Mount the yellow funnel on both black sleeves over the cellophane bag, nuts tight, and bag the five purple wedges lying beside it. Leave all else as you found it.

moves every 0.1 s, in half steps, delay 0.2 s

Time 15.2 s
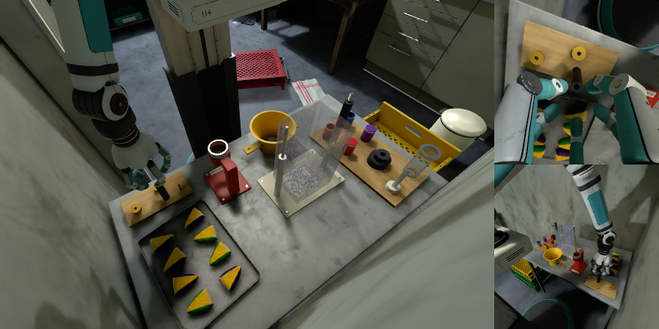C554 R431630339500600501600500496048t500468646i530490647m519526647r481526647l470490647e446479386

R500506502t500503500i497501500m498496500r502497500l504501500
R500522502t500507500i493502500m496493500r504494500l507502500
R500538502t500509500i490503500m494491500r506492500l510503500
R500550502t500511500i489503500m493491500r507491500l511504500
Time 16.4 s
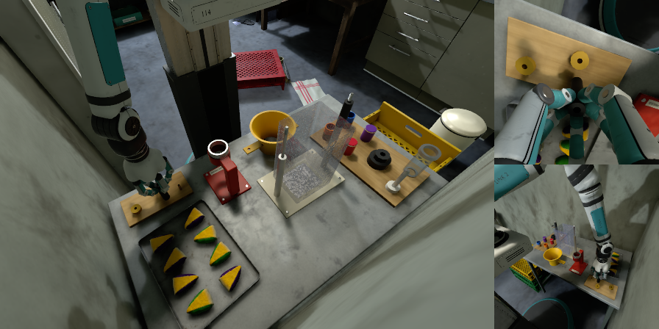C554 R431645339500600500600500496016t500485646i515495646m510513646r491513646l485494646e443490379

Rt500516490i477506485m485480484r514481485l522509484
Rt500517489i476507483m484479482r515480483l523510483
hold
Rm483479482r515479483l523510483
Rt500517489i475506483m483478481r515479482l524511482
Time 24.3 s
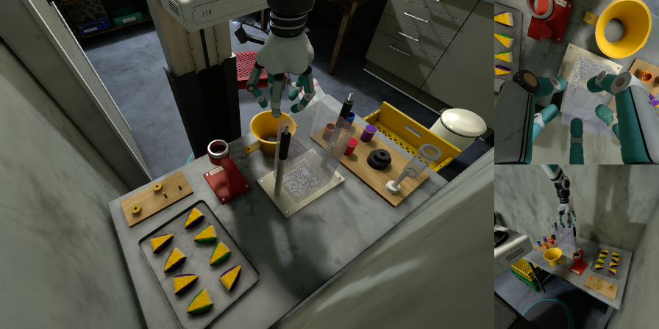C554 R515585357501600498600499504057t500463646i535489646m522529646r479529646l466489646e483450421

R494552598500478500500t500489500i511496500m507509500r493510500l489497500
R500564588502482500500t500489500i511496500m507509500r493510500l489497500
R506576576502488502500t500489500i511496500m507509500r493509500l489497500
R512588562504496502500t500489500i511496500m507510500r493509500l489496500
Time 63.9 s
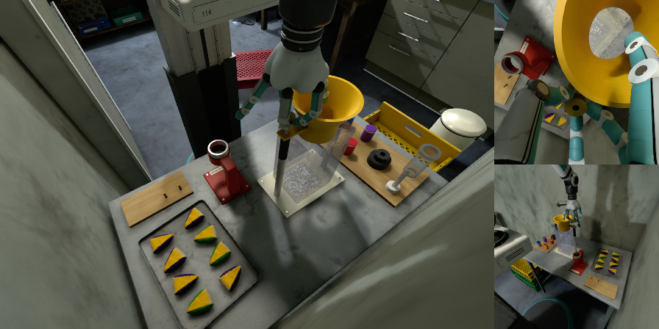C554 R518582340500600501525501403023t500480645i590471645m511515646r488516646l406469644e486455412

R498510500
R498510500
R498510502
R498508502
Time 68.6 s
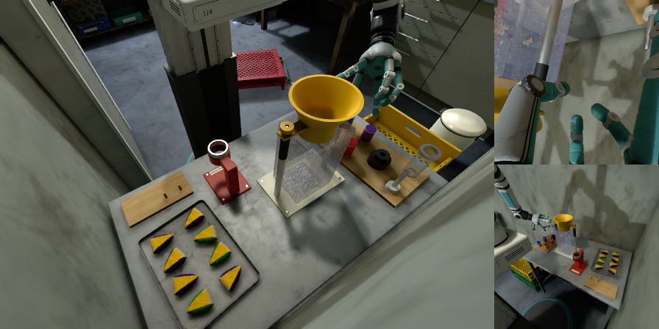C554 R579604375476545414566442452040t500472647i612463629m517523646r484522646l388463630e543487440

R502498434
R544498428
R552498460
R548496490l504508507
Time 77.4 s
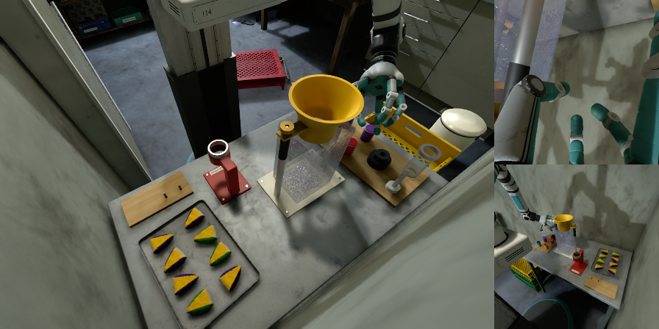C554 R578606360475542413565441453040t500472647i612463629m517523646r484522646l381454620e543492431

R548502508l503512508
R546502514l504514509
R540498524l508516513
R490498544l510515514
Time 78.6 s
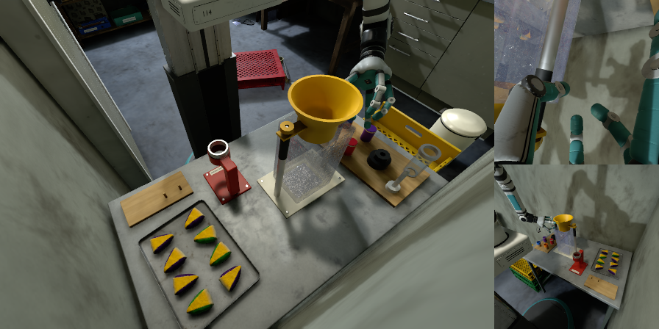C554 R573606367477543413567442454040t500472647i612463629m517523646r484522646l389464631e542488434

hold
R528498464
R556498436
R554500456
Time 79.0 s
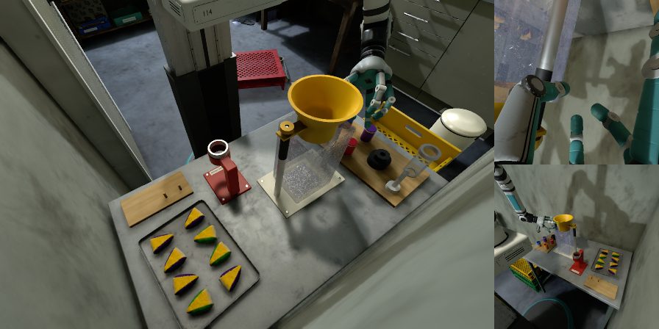C554 R573606367477543413567442454040t500472647i612463629m517523646r484522646l387463629e542488434

R548496488l505506507
R546500502l505509509
R544502508l507511511
R544500516l508513513
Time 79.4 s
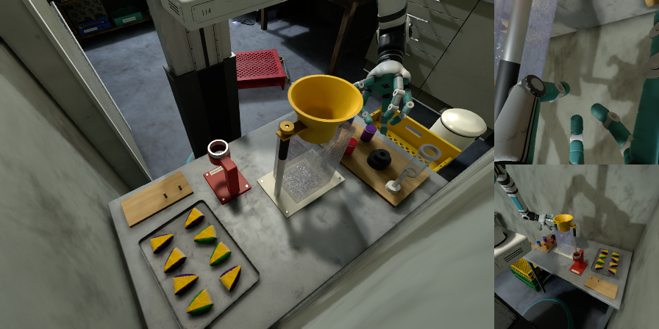C554 R584606363474541412564439453040t500472647i612463629m517523646r484522646l380452617e545496433

R536500524l509514514
R488500544l511513513
R436498558l506507507
R410494520l500499500
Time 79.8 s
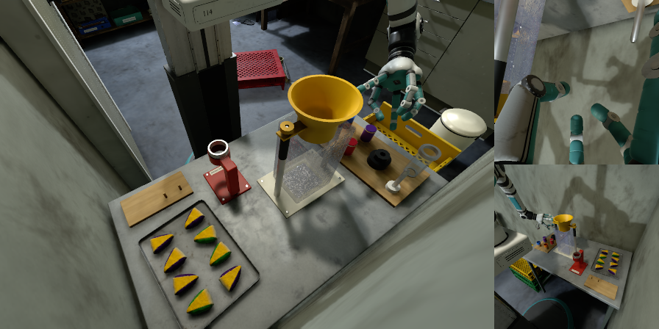C554 R590607367476542413566441453040t500472647i612463629m517523646r484522646l386464629e547498435

R416496464l497496496
R474500426
R536502424
R554500460l496498496
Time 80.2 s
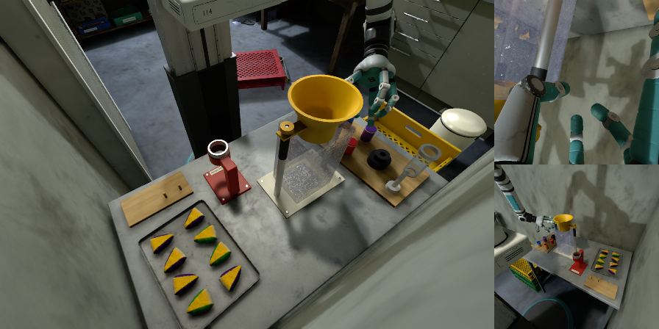C554 R575606364477543413567442454040t500472647i612463629m517523646r484522646l389464631e543490433

R554496490l502505504
R552498504l506510510
R546500508l506512510
R548498518l508514513
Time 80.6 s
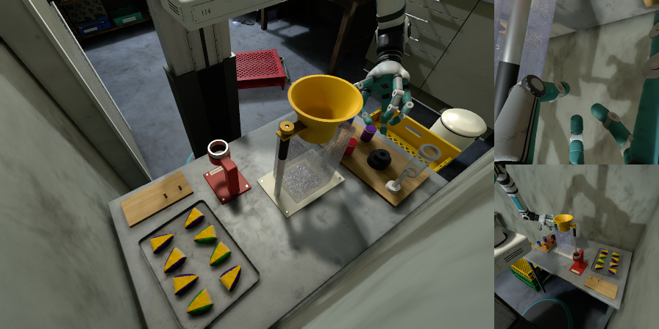C554 R582606362475541412564439453040t500472647i612463629m517523646r484522646l380452618e544495432

R540498528l509515515
R494498544l509515514
R438500556l505509506
R410496518l500499500
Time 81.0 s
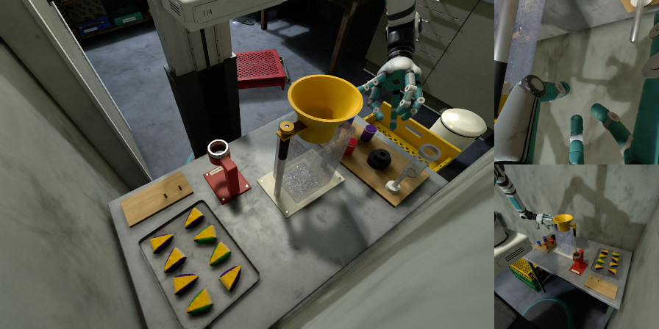C554 R590607367476542412566441454040t500472647i612463629m517523646r484522646l387464630e547497435

R418496464l498496497
R478498424l497495497
R542500418
R558500454
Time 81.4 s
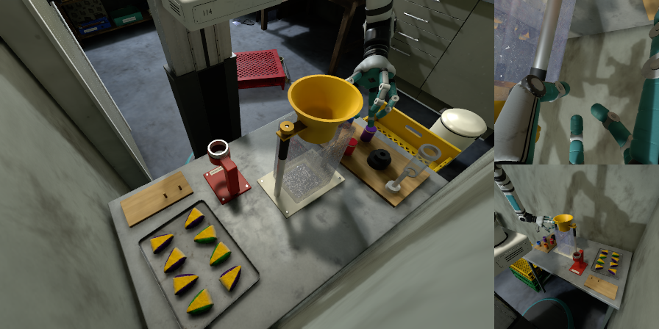C554 R574606366477543413567442454040t500472647i612463629m517523646r484522646l389465631e543489435

R554496486l502508505
R556500498l502512507
R556502506l503514508
R556500514l504516509
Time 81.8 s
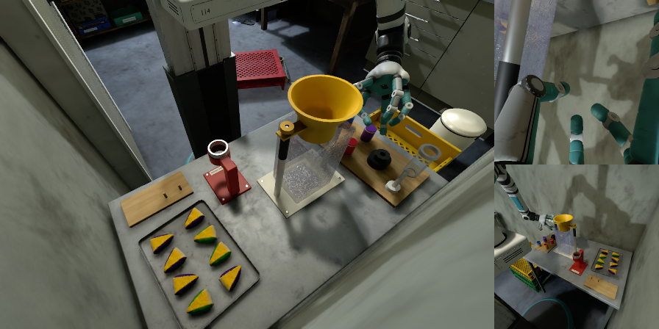C554 R582606362475541412564439453040t500472647i612463629m517523646r484522646l382451620e545495431

R548498524l507518513
R498498544l508519513
R432500560l506506507
R404494524l501497501
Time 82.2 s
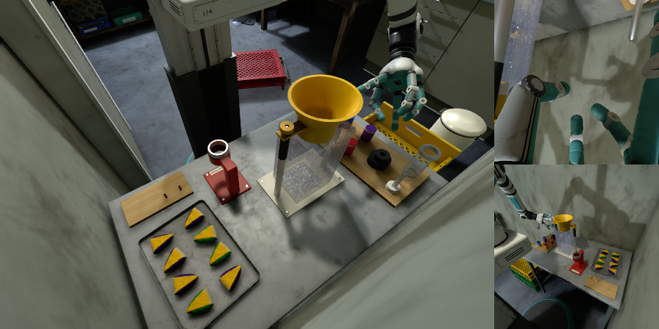C554 R590607368476542412566441454040t500472647i612463629m517523646r484522646l386468629e547497436

R414496468l499494498
R478500424
R542500416
R556500454
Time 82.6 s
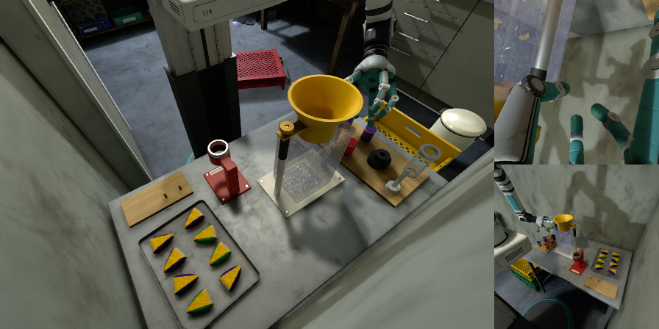C554 R575607364478543413567442454040t500472647i612463629m517523646r484522646l388464630e543490433

R554496488l504506506
R558500500l504510508
R558502506l504512509
R556502514l505515511
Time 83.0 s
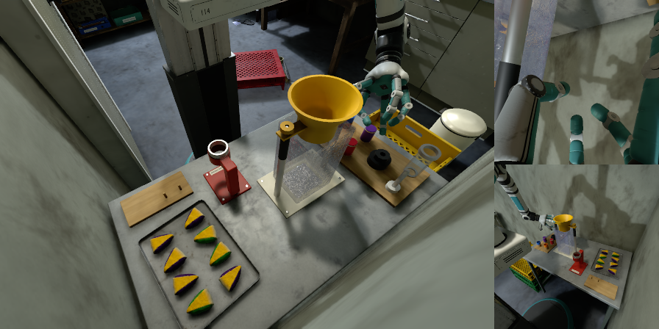C554 R583606362475541412564439454040t500472647i612463629m517523646r484522646l382450619e545496432

R546498524l508517514
R494498546l509517515
R432498562l506509508
R404494524l501499501
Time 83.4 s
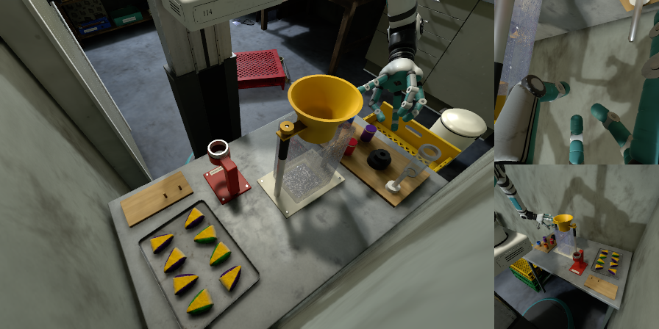C554 R591607366476542412565440454040t500472647i612463629m517523646r484522646l386464628e547498435

R410496474l499496498
R444500464
hold
Rl498498498
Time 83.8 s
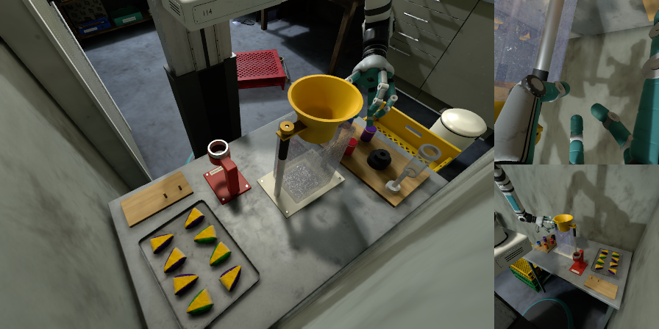C554 R573607367478543413567442454040t500472647i612463629m517523646r484522646l389465631e542489434

hold
Rl498499498
hold
R514498478
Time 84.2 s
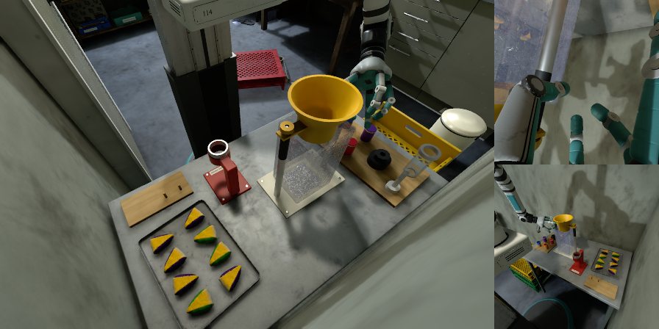C554 R573607368477543413567442454040t500472647i612463629m517523646r484522646l388463630e542489434

R548498440
R558498436
R546496466l504504505
R544498486l502511506
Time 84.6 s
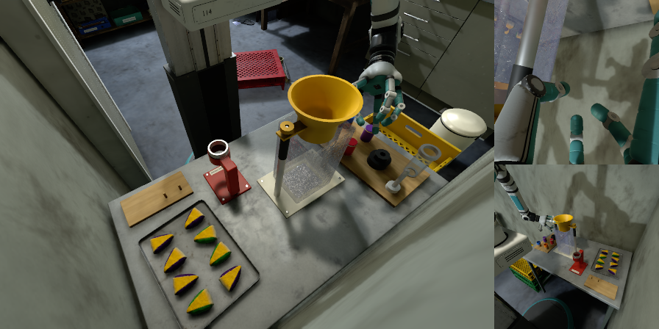C554 R578607360474542413565441453040t500472647i612463629m517523646r484522646l381452619e544494431

R546502492l504515509
R544502494l503516509
R540500496l507519513
R536500498l506520513
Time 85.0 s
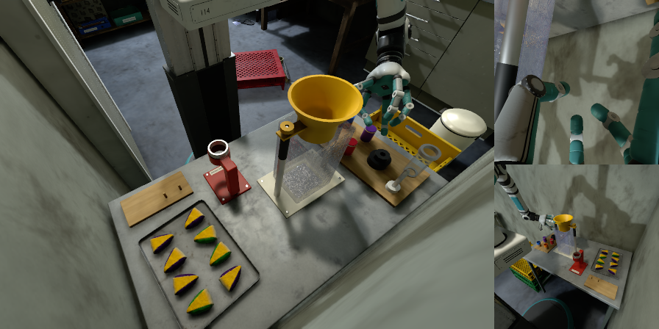C554 R582606362475541412563438453040t500472647i612463629m517523646r484522646l383451620e545496431

R536498500l505521512
R534496500l510523516
R530496502l513524518
R518500502l516521518
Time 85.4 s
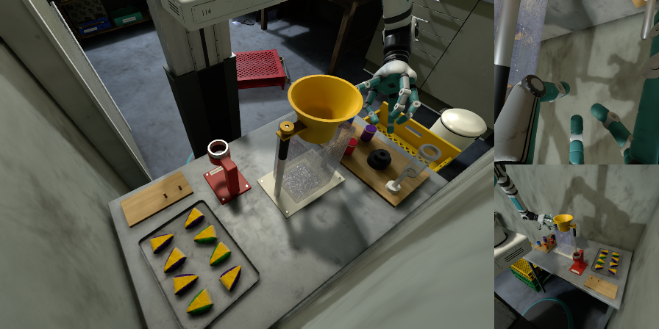C554 R587607364475541412563438453040t500472647i612463629m517523646r484522646l379454617e546498433

R510500508l506503505
R510492528l497492496
R512488550l493489493
R504480550510498504500l493490493
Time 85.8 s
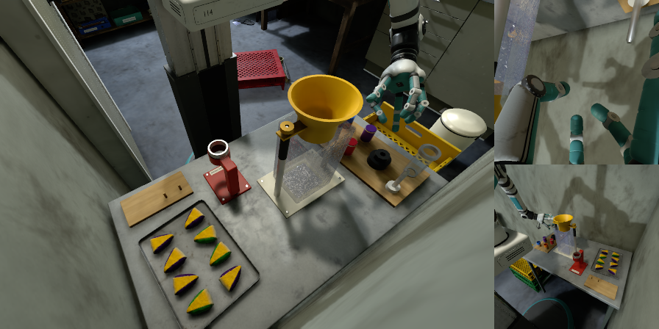C554 R593607366477543413567442454040t500472647i612463629m517523646r484522646l396474639e547498435

R488472534522498508500
R468462512532496510500
R448454498544494514500l497498496
R438448492550490518500
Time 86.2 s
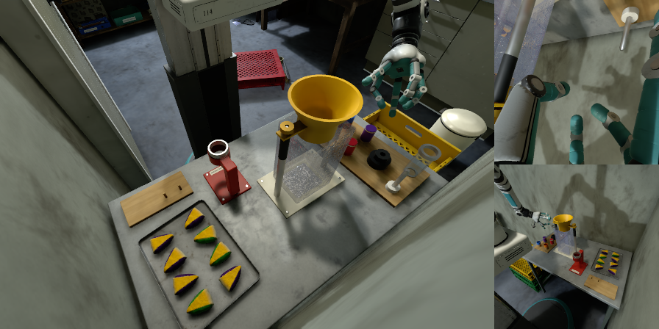C554 R592603374476551417570450449040t500472647i612463629m517523646r484522646l390465632e545492439

R436444488554488516500l497499497
R434446486554486514500l498499498
R432448484554482512500
R432452484550480510500l496499496
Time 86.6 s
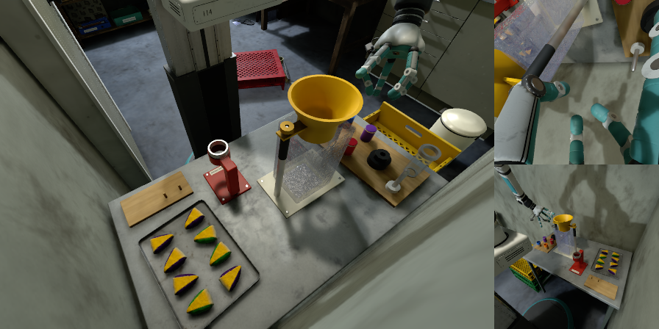C554 R580592373475575439579479442040t500472647i612463629m517523646r484522646l390464632e531473434

R434458484548480508500
R442474484540480506500
R456494484528484504500
R468516488518486502500
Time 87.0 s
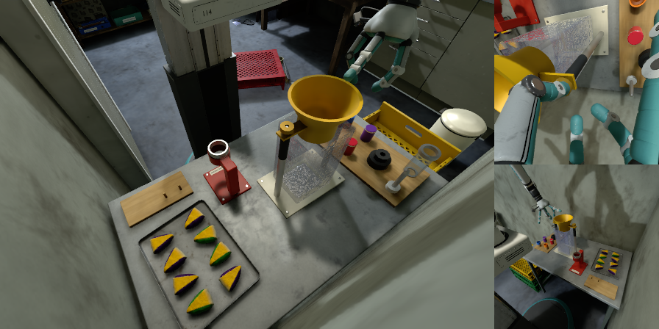C554 R564583369477592468588506454040t500472647i612463629m517523646r484522646l390464632e512459428

R478532490508482502500
R486530492502484502500
R492514496
hold
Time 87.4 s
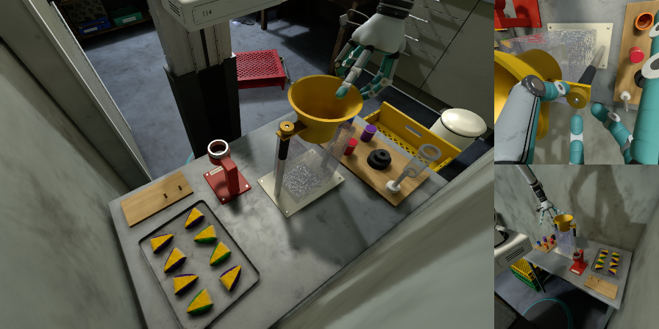C554 R560588367479594474593511464040t500472647i612463629m517523646r484522646l390464631e511459426

hold
hold
R498500500t500504500m498498500r502497500l498499498
Rt500507500m496495500r504495500
Rt500510500m494492500r506492500
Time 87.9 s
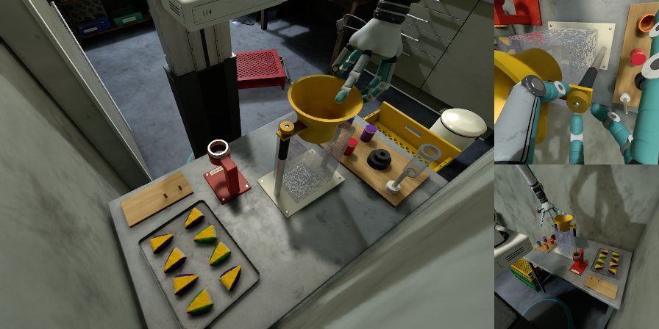C554 R560589367479594473593511465039t500473647i612463629m517523646r484522646l390464631e511460425

Rt500505500m494491500r506491500
Rt500500499m499498500r503496500
R496500500500502498500t500504498m499497498r501499499
R494500498500514500500t500516492i498501502m493490493r506492493l500500499
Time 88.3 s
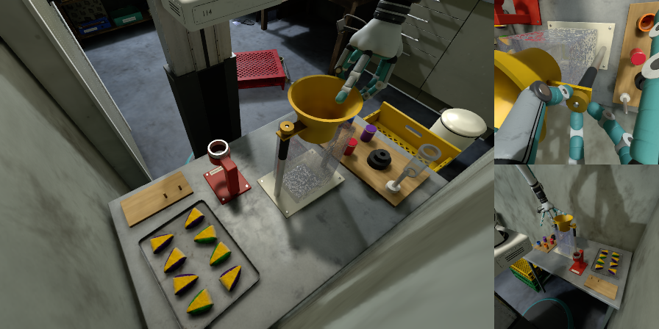C554 R560589367479594473593511465026t500478648i612463629m513518648r489516648l389464631e512460425

R494498496500526500500t500526485i494502505m487482488r512484488l502501502
R494498494500532500500t500532478m481475480r515478482l505502504
R492498494500532500500i494502505m479475480r514478483l506502505
R492498494500534502500i494502505m476476480r512479485l506502505
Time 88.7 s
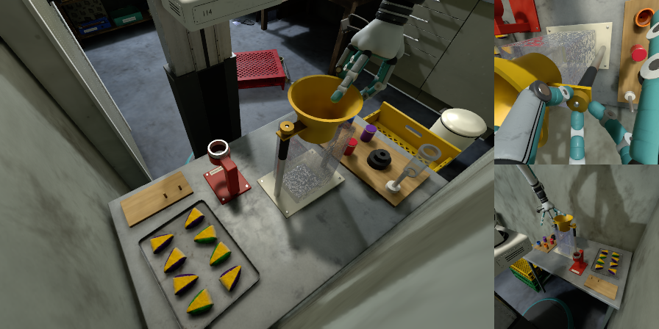C554 R560589367477594476588510454025t500480647i609465633m516517647r491515646l392465634e512461424

R494500496498534504500i494502505m474477479r510480486l506502505
R496504500500534502500t500525482i494502504m480479482r510482486l504501503
R496506504500532500500t500526481i494502504
R500506506500530500500i494502504
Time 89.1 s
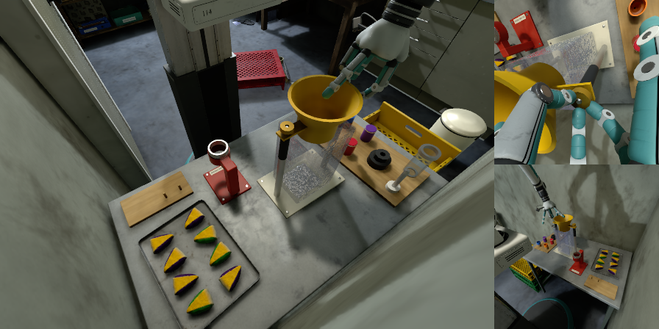C554 R559588366471594482575510435015t500485644i602467638m513515646r496512643l399467639e514463422

R504506510500530500500i494502504
R506506512500528500500
R510506512500528498500
R514506514500526498500
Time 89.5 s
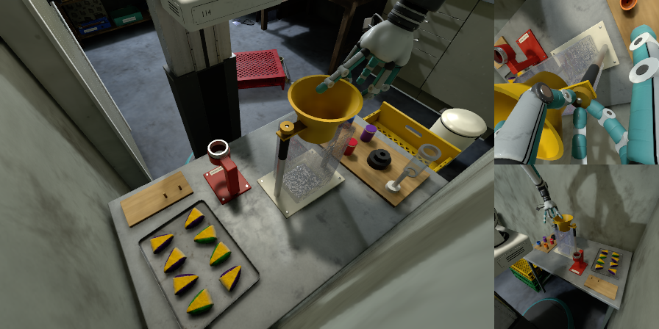C554 R559588365467594488560511421016t500485645i595469643m514514646r497512643l400467640e515465420

R516506516500522498500
hold
R516504516502508496500
hold
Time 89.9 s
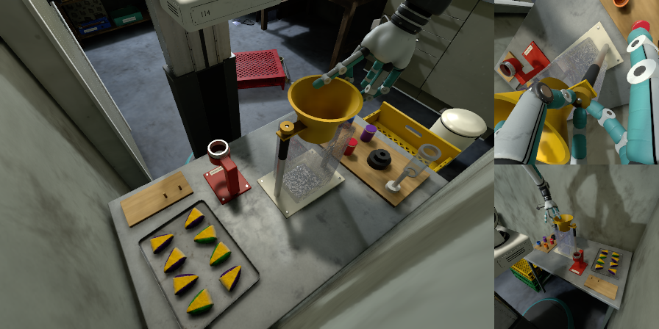C554 R559588366465593492548511413016t500485645i593470644m514514646r497512643l400467640e517467418

hold
R514504514t500526481i501500499r508483487
R512502514t500518488i505498496m486486489r504489493l497499498
Rt500501497i511497493m495498497r495501500l492498494
Rt500489501i513496491m502507500r489510503
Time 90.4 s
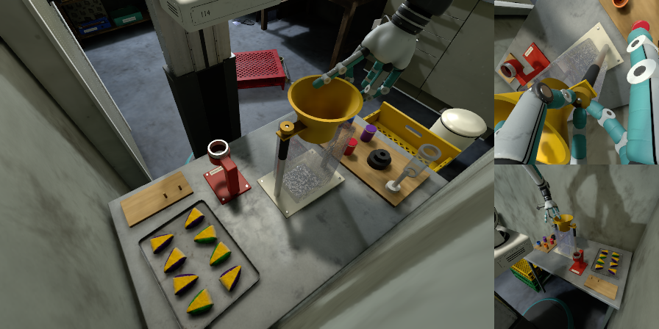C554 R559588366465593493548511413016t500485645i593470644m514514646r497512643l400467640e517467418

R510504510t500486502i512496491m504508500r488511503
R502500504500502498500t500486504i510497492m506508502r492510503l496499496
R500478500500494498500t500495501m503504501r494507502l496498496
R502454498500488498500r499501501
